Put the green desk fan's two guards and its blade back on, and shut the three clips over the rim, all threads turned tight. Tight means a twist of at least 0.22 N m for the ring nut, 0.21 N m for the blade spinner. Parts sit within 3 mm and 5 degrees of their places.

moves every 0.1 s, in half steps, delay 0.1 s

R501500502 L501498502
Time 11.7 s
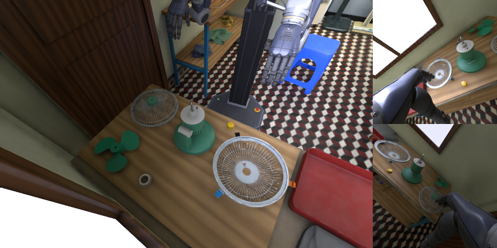C555 R484597454500600500457500410096t515488623i521606624m504606625r487607622l472604602e507608520 L559597374500600500543500590096t515512623i521394624m504394625r487393622l472396602e604606433

hold
Ri501500500r500489501l500498501
R503498501i502500500m501500500r500458494l502476507 L503500501
Rm502500500r502436467l506446496
Rm502500500r503448447l507438468
Ri501500500r502475456l504462454
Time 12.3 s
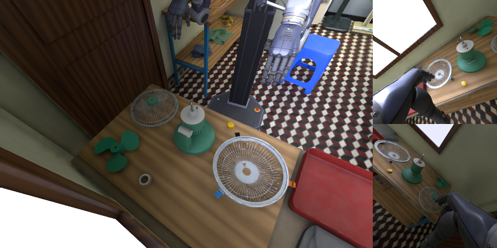C555 R484597454500600500457500410096t515488623i523605624m505606625r488564614l474578609e506608520 L559597374500600500543500590096t515512623i521394624m504394625r487393622l472396602e604606433

Rl502488462
Rl500500484
Rr500501495l501500495
hold
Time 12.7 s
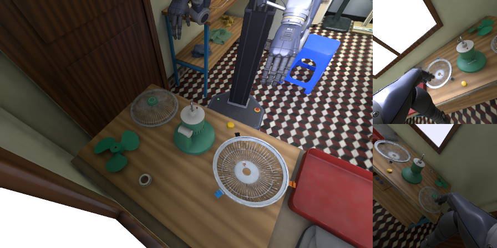C555 R484597454500600500457500410096t515488623i524605624m506606625r490539570l478539561e506608520 L559597374500600500543500590096t515512623i521394624m504394625r487393622l472396602e604606433

L507498501498502501500
Rl500500499 L514496497496502502500e516502496
L521494493495504503500e525502491
L525494491495506503500e532502492
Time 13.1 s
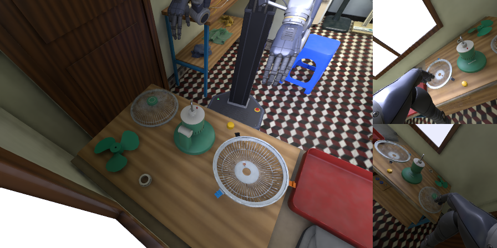C555 R484597454500600500457500410096t515488623i524605624m506606625r490540566l479539560e506608520 L561597373499600498544502590096t515512623i521394624m504394625r487393622l472396602e607606432

L529494491494508501500e537502494
L533494494492508502500e541504496
L533496498493510504500e544506502
L533496503494510506500e545504503
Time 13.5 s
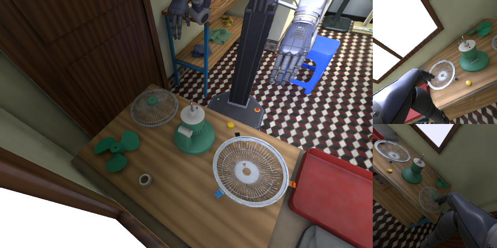C555 R484597454500600500457500410096t515488623i524605624m506606625r490540566l479539560e506608520 L567596371497600493549507587096t515512623i521394624m504394625r487393622l472396602e616607431

L530496505496510505500e542502507
L524498507496508502500e536502508
L521498509496508502500e530502509
L516498509497506504500e524504510
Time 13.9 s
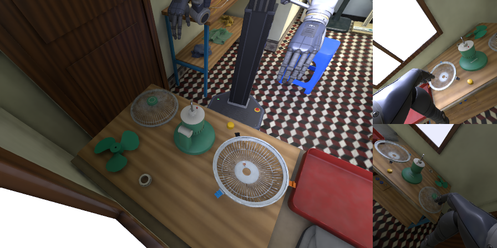C555 R484597454500600500457500410096t515488623i524605624m506606625r490540566l479539560e507608520 L573595372494599490555511583096t515512623i521394624m504394625r487393622l472396602e624608433

L511498508499504503500e517502507
Le508500502
hold
hold
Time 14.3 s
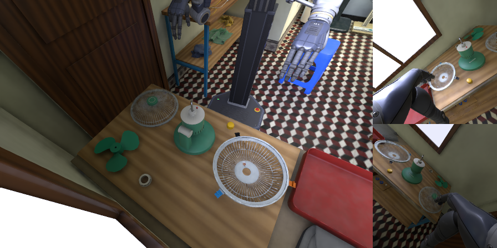C555 R484597454500600500457500410096t515488623i524605624m506606625r490540566l479539560e507608520 L575595373493599489557513581096t515512623i521394624m504394625r487393622l472396602e626608434

hold
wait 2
L504498503
hold
hold
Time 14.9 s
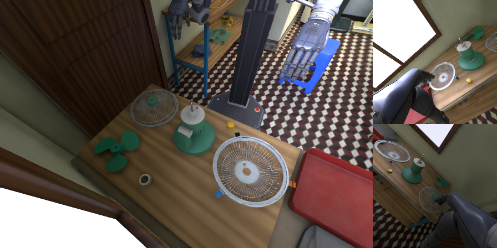C555 R484597454500600500457500410096t515488623i524605624m506606625r490540566l479539560e507608520 L575595373493599490557513581096t515512623i521394624m504394625r487393622l472396602e626608434

hold
B504500499
B512501495
L500500500 B524502490
B534503486
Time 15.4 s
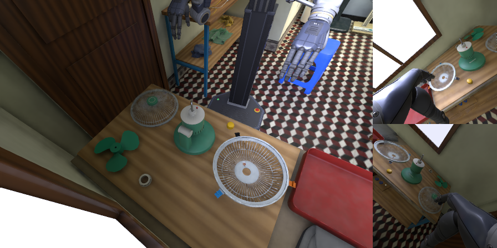C555 R484597453500600500456500410096t515488623i524605624m506606625r490540566l479539560e506608518 L574594372492599489558513581096t515512623i521394624m504394625r487393622l472396602e625608432

B543503484
B549504481
B553504479
B554504478
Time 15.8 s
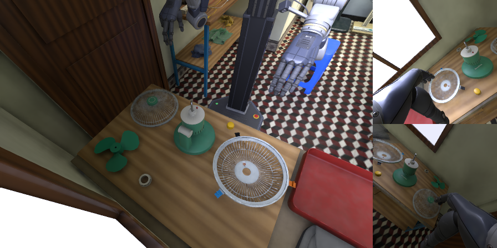C555 R473597438500600500451500413096t515488623i524605624m506606625r490540566l479539560e499608501 L558595352492599490562513577096t515512623i521394624m504394625r487393622l472396602e611608407

B553504479
B550504481
B544503483
L503498505498500501500 B536502486
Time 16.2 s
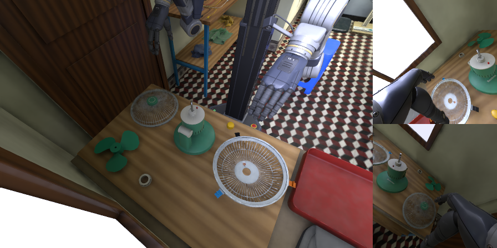C555 R461597424500600500446500416096t515488623i524605624m506606625r490540566l479539560e491608485 L540595332492599491567513573096t515512623i521394624m504394625r487393622l472396602e597608385

B526502489
R504498509 B516501493
hold
hold
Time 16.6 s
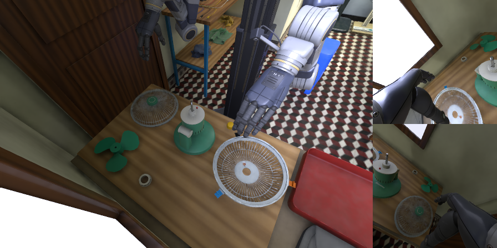C555 R455597418500600500444500417096t515488623i524605624m506606625r490540566l479539560e488608480 L531595324491599491569513571096t515512623i521394624m504394625r487393622l472396602e592608378

hold
hold
hold
hold
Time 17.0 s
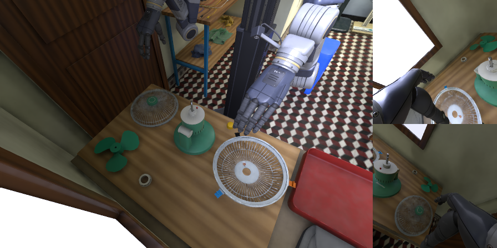C555 R455597419500600500444500417096t515488623i524605624m506606625r490540566l479539560e488608480 L532595325491599490569514571096t515512623i521394624m504394625r487393622l472396602e592608378

hold
L502498503
hold
hold
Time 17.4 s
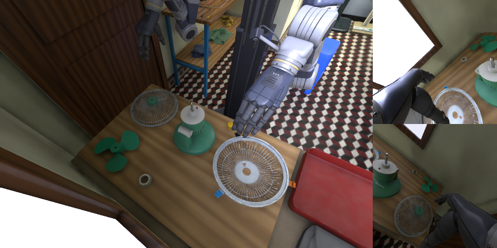C555 R455597418500600500444500417096t515488623i524605624m506606625r490540566l479539560e488608480 L532595325491599490569513571096t515512623i521394624m504394625r487393622l472396602e592608378

R501502502 L501500502
R500510500e498508501 L500508500e499508498
R501520502e494522502 L501522502e499522498
R501532502e496534501 L501534502e500536497
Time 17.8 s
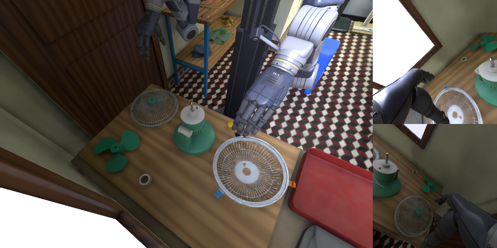C555 R455598418500600500444500417096t515488623i524605624m506606625r490540566l479539560e488609480 L532596325491599490569513571096t515512623i521394624m504394625r487393622l472396602e592608378

R501544502e511544494 L501544502e501542504
R501552502e527548490 L503550500e500544510
R502548503e523546490 L504548502e502544509
R504542502e508542497 L501542502e501542502
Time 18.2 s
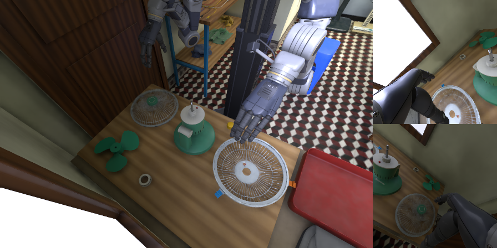C555 R455607418500600500444500417096t515488623i524605624m506606625r490540566l479539560e491618479 L532605325491599490569513571096t515512623i521394624m504394625r487393622l472396602e592617379

R501538502e497540500 L501538502e499540498
R500538503e496540501 L501538502e499540498
R501540502e495540504 L501538502e500540497
R501540502e498540501 L501538502e500540497
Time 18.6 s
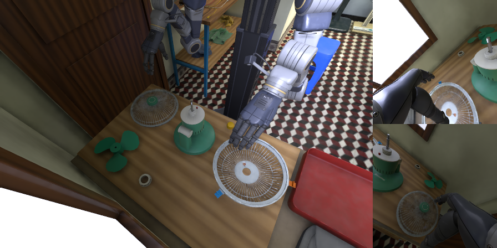C555 R455618418500600500444500417096t515488623i524605624m506606625r490540566l479539560e492630478 L532616325491599490569513571096t515512623i521394624m504394625r487393622l472396602e592629380

R501538502e494538502 L501536502e499538496
R503538500e498540501 L501538502e499540498
R501538502e497540502 L501538502e499540498
R501536502e489538506 L501536502e499538496
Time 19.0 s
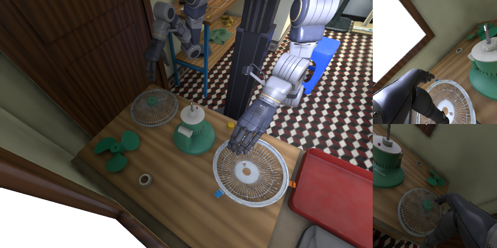C555 R455627418500600500444500417096t515488623i524605624m506606625r490540566l479539560e492639478 L532625325491599490569513571096t515512623i521394624m504394625r487393622l472396602e592638380

R502528503e471532512 L501528502e499536486
R502516503e473520510 L501516502e500524487
hold
hold
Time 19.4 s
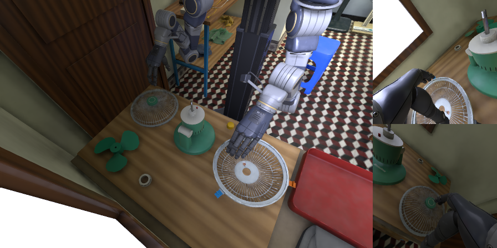C555 R455632418500600500444500417096t515488623i524605624m506606625r490540566l479539560e487643480 L532630325491599490569513571096t515512623i521394624m504394625r487393622l472396602e592643377

hold
hold
hold
R499502488t500507501i500490501m500493500 L510502500497506502500t500493501i500507501m500508500r500508500l500505503
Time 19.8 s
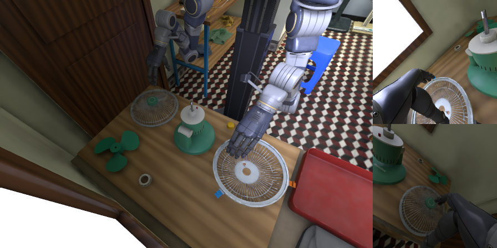C555 R455632419500600500444500417096t515488623i524605624m506606625r490540566l479539560e487643480 L532630325491599490569513571096t515512623i521394624m504394625r487393622l472396602e592643378

R497504472t500512501i500485501m500488500 L523506498495512506500t500489501i500512501m500512500r500512500l500509505
R496508448t500512501i500486500m500488500 L548512491491522514500t500488501i500513501m500512500r500512500
R491512424t500513500i500489500m500488500 L574516485486532521500t500488500i500512500m500512500r500512500l501510504
R488514404t500511500i500495500m500489500 L598520477482540526500t500488500i500511500m500512500r500512500l501510503
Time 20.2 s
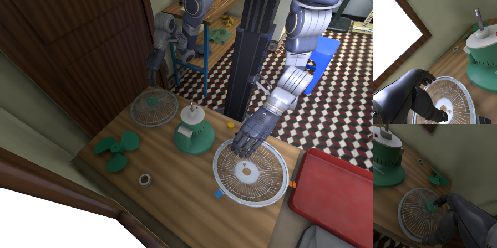C555 R454633410500600500444501417077t515500624i524590625m506594625r490540566l479539560e477641478 L539632323482597487576523561079t515500624i521407626m504406625r488405622l472404607e595646389

R485516391t500506500i500496500m500495500 L614524472482544529500t500487500i500511500m500512500r500512500l501509502
R486518385t500504500i500498500m500495500e425468444 L620528473484540529500t500487500i500511500m500512500r500512500l500513501
R486518385497502500500t500507500i500496500r500500499l500500499e435468437 L615534476488534524500t500499500i500500499m500501500r500506500l500506500
R485516386496504498500t500501500i500499500r500501500l501500500e450470430 L599542485492524516500t500492499i500504499m500502499r500505500l500506500
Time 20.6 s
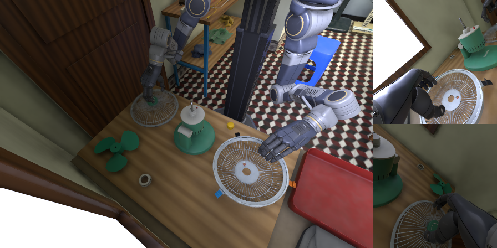C555 R451637389500600501444501417063t515508624i524585625m506587625r490540566l479539560e464636469 L559636318460590484583543536053t515487624i521420626m504419625r488419622l473416609e596646393

R486516388495506496500e462470426 L580544493496514508500t500499500i500504500m500504500r500503500l500501500
R486516388492510493500e472470426 L552534499500506503500t500496500m500505500r500503500l500503500
R484518389492510493500t500499500e481472424 L528520501t500498500m500504500
R484518389492510493500e488470424 L511510502t500490499i500504500
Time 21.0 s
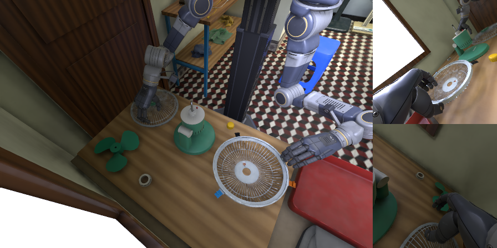C555 R448641360505600498439501421060t515509624i524584625m506584625r490541566l479539560e453627449 L577645315450585486582552524043t515483624i521425625m504424625r488424622l473422609e600645389

R486516388491510494500e493468425 Lt501479496i500510498m500505499
R486516388491510494500e499466423 Lt500497500i500503500m500501500
R486518388490512493500e507464420 Lt500507501i500497500
R487520390491512492500e514460419 Li500494501
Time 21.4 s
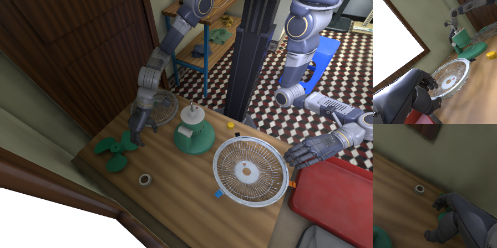C555 R445645335509599493434501425060t515509624i524584625m506584625r490541566l479539560e453619431 L578646315451586486582551524027t515471623i521431625m504427625r488425622l473423609e600645389

R487518392492512493500e523456418
R488516401490512493500e528456424
R490514417488512494500
R492510443492510496500
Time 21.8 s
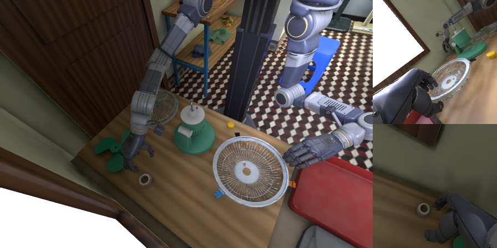C555 R443649313514598487428501430060t515509624i524584625m506584625r490541566l479539560e457611417 L578646315451586486582551524039t515480624i521426625m504426625r488425622l473423609e600645389

R493506468495508496500
R494502489
R497500500
hold
